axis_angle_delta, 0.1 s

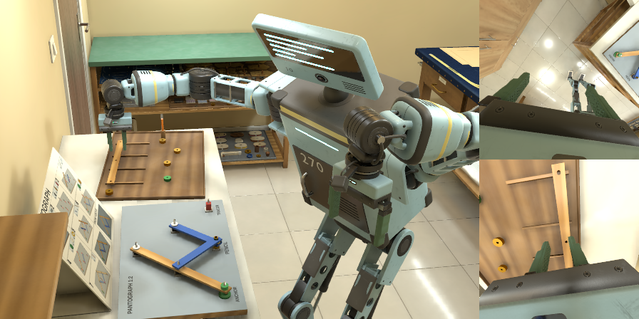R 420 -703 88, 0 1 -100, 88 -48 0, 36. L 452 418 389, 0 0 -100, 0 -100 0, 110. Base. Camera 1245 1063 1067, -54 -70 -47, -79 61 1

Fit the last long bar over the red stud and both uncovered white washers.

right position: -0.3 -2.9 -1.9; rotation: -0.12 0.00 -0.99 4.5
left position: 0.0 0.0 0.0; rotation: 0.14 0.99 0.09 0.1
base: 0.0 0.0 0.0
